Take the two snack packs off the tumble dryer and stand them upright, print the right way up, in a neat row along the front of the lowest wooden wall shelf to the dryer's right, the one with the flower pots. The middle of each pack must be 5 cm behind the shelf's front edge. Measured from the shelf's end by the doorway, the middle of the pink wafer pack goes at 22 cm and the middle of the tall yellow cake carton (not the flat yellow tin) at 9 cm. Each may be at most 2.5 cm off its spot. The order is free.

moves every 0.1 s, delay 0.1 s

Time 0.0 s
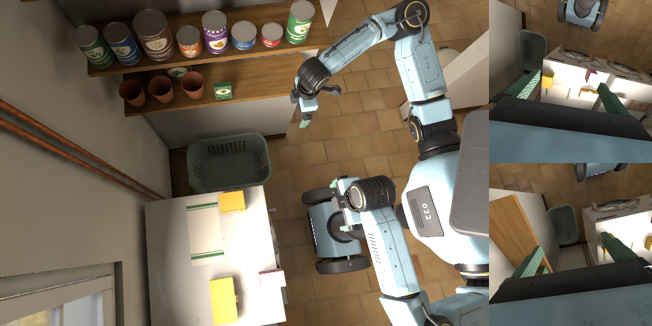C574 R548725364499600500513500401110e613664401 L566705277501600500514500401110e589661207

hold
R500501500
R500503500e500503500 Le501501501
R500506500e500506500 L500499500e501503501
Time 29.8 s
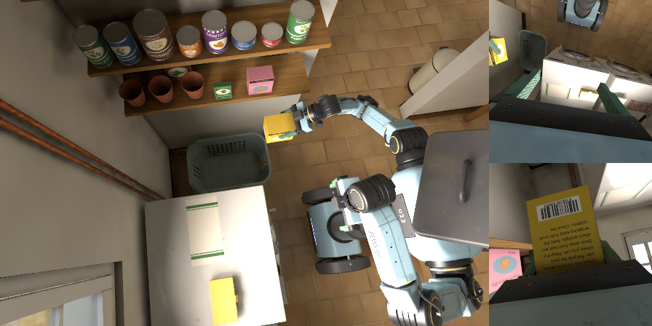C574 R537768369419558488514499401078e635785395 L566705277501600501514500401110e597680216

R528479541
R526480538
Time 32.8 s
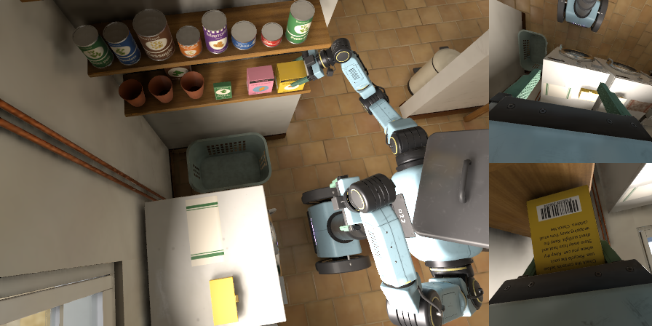C574 R549761420419557488514500401078e643779400 L566705277501600500514500401110e597680216

R500503499
R500504499
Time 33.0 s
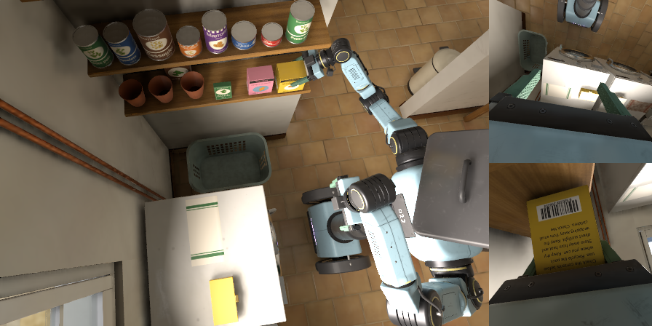C574 R549761420419557488514500401078e643780400 L566705277501600500514500401110e597680216

R500504500
R500499500
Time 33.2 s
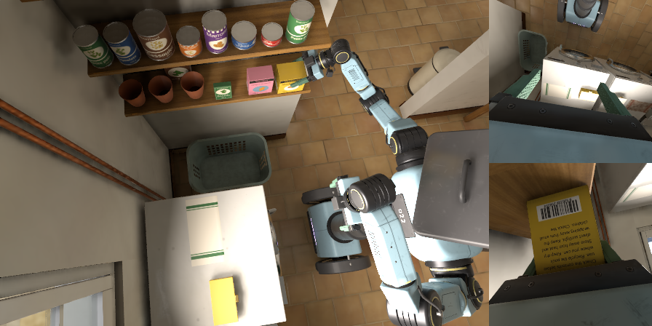C574 R549762420419557488514500401078e643780400 L566705277501600500514500401110e597680216

hold
hold
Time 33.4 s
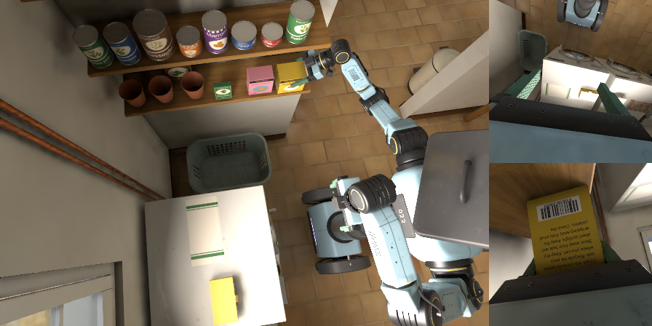C574 R549762420419557488514500401078e643780400 L566705277501600501514500401110e597680216

hold
hold
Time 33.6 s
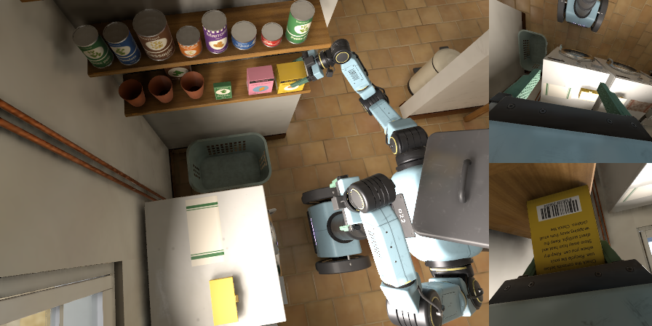C574 R549762420419557488514500401078e643780400 L566705277501600500514500401110e597680216

hold
R500500500500500500528
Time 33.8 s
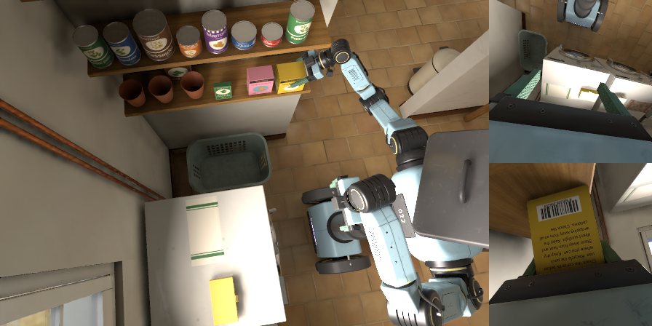C574 R549762420419557488514500401078e643780400 L566705277501600500514500401110e597680216

hold
hold
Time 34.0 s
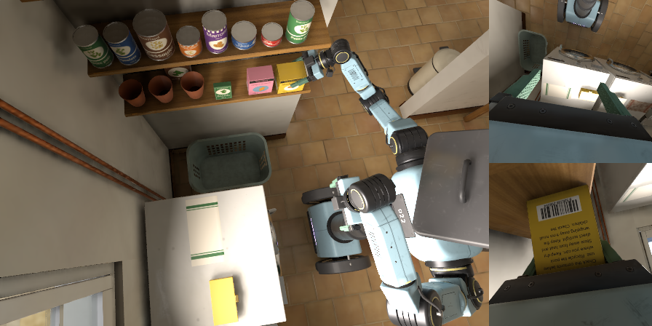C574 R549762420419557488514500401086e643780400 L566705277501600500514500401110e597680216

hold
R501500500
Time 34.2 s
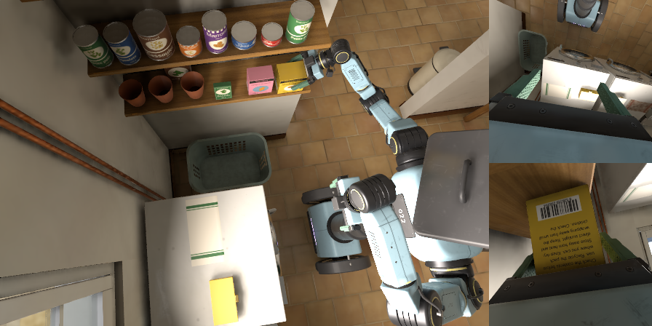C574 R549762420419557488514500401106e643780400 L566705277501600501514500401110e597680216

R505497501
R510493501
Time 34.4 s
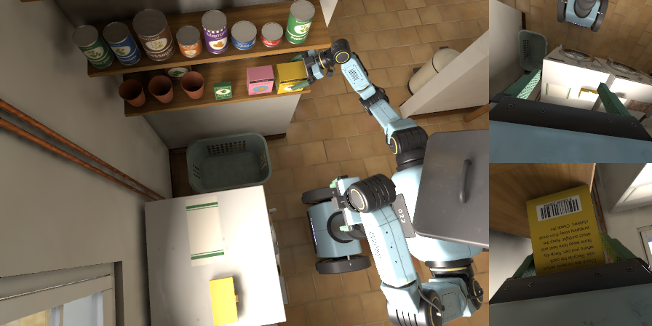C574 R549761420419557488514500401106e643780400 L566705277501600500514500401110e597680216

R518486503
R526478504
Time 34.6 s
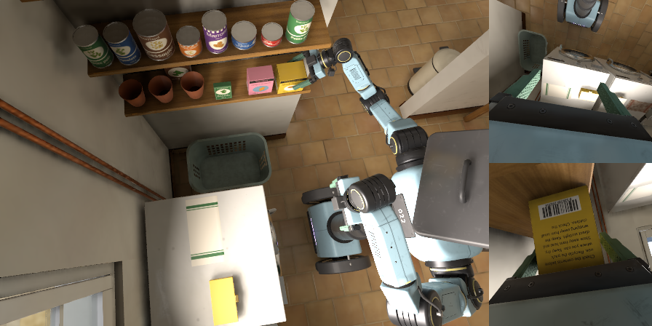C574 R551760420419557488514500401106e643780400 L566705277501600500514500401110e597680216

R531473505
R534472505
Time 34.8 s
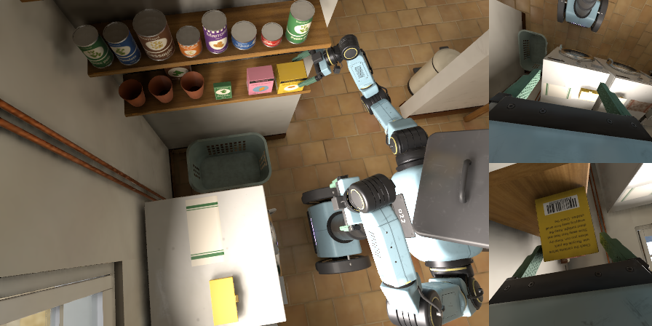C574 R558754422419557488514500401106e645778401 L566705277501600500514500401110e597680216

R533474505
R531475505500500499500e514485509
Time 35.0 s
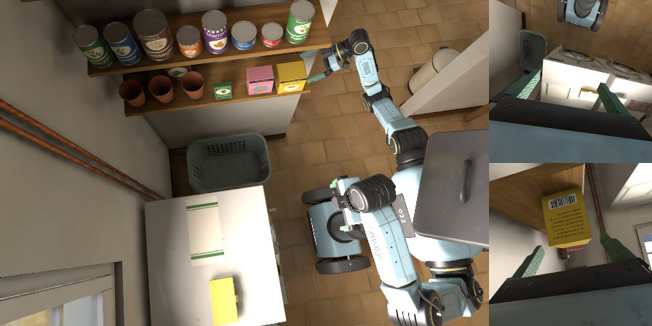C574 R566748423419557488514500401106e646777402 L566705277501600501514500401110e597680216

R523481504e517485509
R514488502e512490505
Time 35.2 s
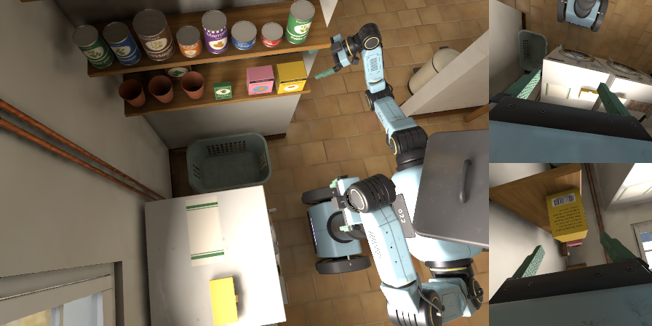C574 R572743424419557489514500401106e650773404 L566705277501600501514500401110e597680216

R506495501
hold
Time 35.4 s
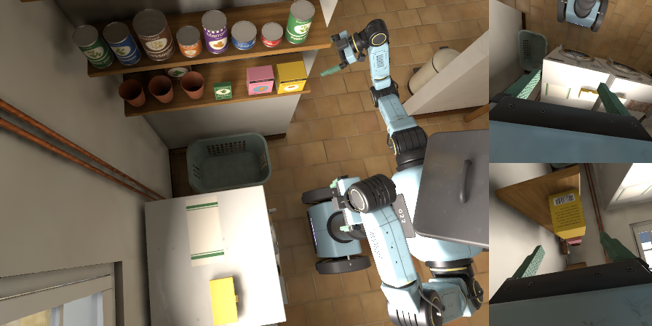C574 R574741424419557489514500401106e651772405 L566705277501600501514500401110e597680216

R500500500
hold
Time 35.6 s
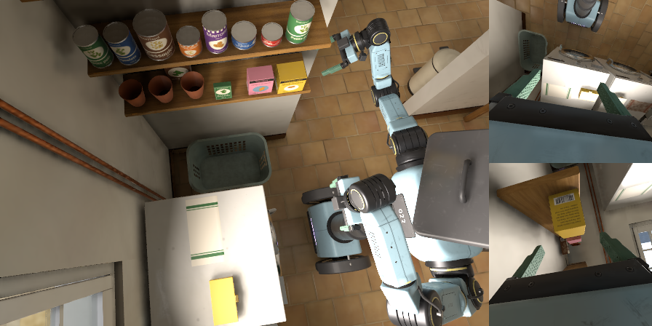C574 R575741424419558489514500401106e651772405 L566705277501600501514500401110e597680216

hold
hold
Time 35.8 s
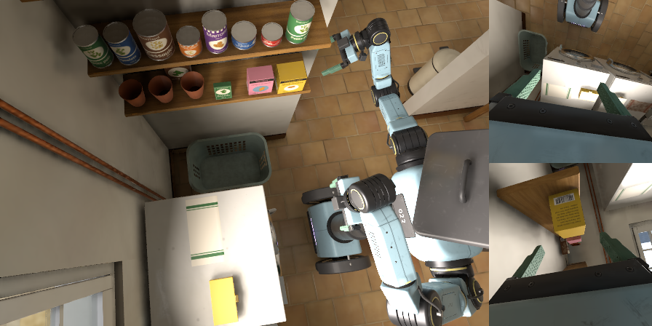C574 R575740424419558488514500401106e651772405 L566705277501600500514500401110e597680216

hold
hold
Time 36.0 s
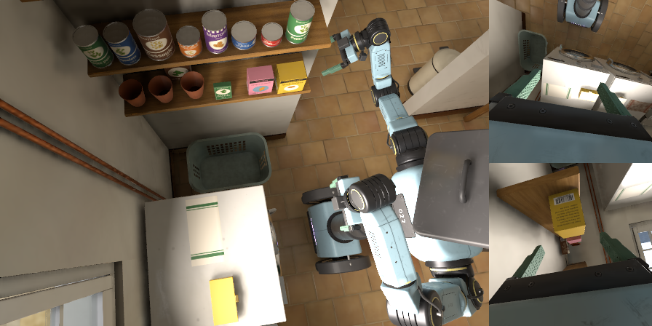C574 R575740424419558488514500401106e651772405 L566705277501600500514500401110e597680216

hold
hold
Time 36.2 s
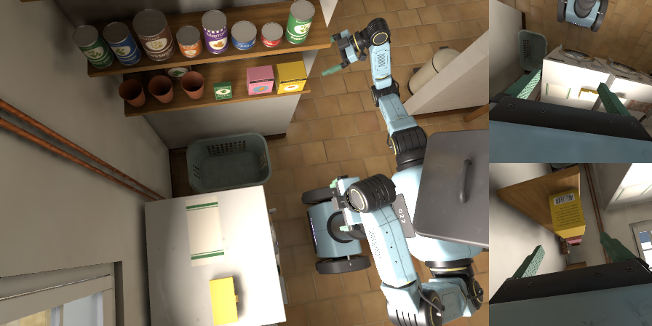C574 R575740424419558488514500401106e651772405 L566705277501600500514500401110e597680216

hold
hold
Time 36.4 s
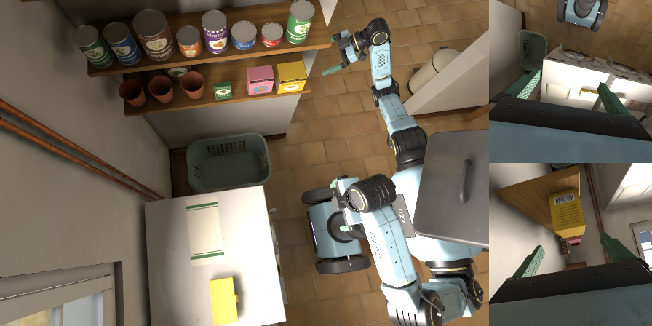C574 R575740424419558488514500401106e651772405 L566705277501600501514500401110e597680216

hold
hold
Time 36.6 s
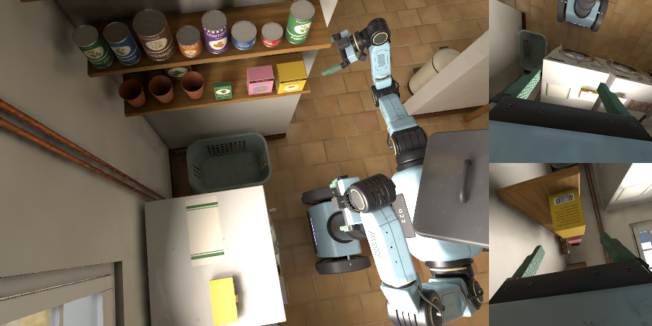C574 R575740424419558488514500401106e651772405 L566705277501600500514500401110e597680216

hold
hold
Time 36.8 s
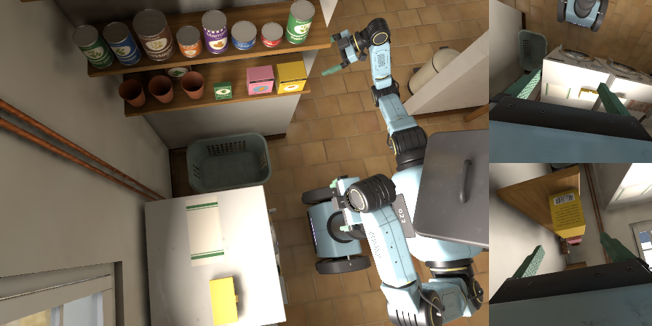C574 R575740424419558488514500401106e651772405 L566705277501600501514500401110e597680216

hold
hold
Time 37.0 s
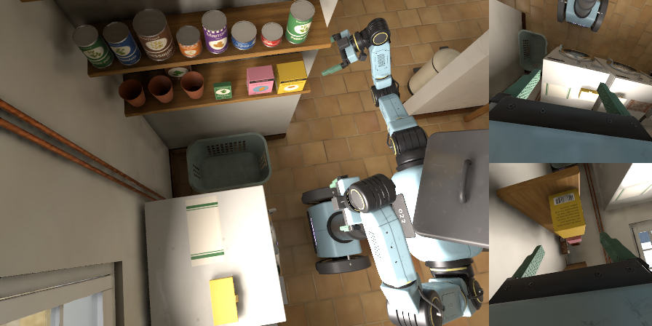C574 R575740424419558488514500401106e651772405 L566705277501600501514500401110e597680216

done
